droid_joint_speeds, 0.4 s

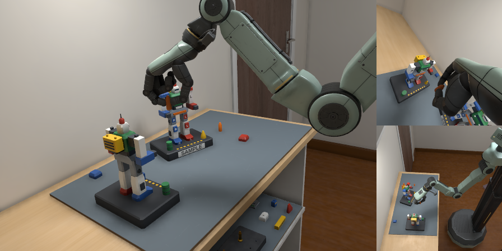R joints -12 27 110 11 -98 -12, 657 188 247, 5 3 -100, 86 50 6, 2, tips 22 39 128, 25 67 131, 8 54 76, -13 52 68. Torso joints 693. Base. Camera 137 724 476, 61 -71 -36, -78 -62 -8

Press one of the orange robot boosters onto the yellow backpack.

[-0.38, 0.42, -0.58, -0.25, 0.20, 0.27, 1.00, 0.000, 0.000, 0.000, 0.000, 0.000, 0.000, 0.000, 0.000, 0.000, 0.000, 0.000, 0.000, 0.000, 0.000, 0.000, 0.000]
